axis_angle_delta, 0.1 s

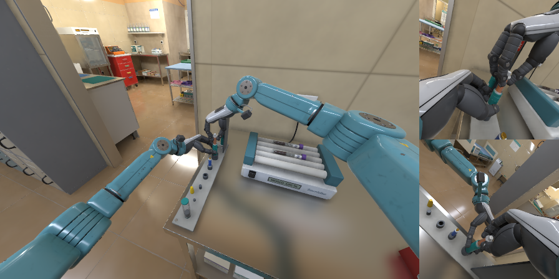R 618 -117 123, -1 -1 -100, 43 90 -1, 6, tips 15 37 124, 24 57 126, 6 58 125. L 620 -113 58, -28 -86 -43, -95 31 0, 15, tips 16 -31 124, 21 -60 125, 4 -61 125. Base. Head -10 36. Camera 173 -16 449, 79 -14 -59, -17 -99 0

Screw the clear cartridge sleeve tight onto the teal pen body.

right position: 0.0 0.1 0.0; rotation: 0.02 -0.02 -1.00 23.7; gripper: 0.0; thumb: 0.2 1.8 -0.7; index: -0.2 -0.9 -0.3; middle: 0.0 -0.8 -0.3
left position: 0.0 0.0 0.0; gripper: 0.0; thumb: 0.1 -1.2 -0.3; index: -0.1 0.9 -0.3; middle: 0.0 0.5 -0.2
base: 0.0 0.0 0.0
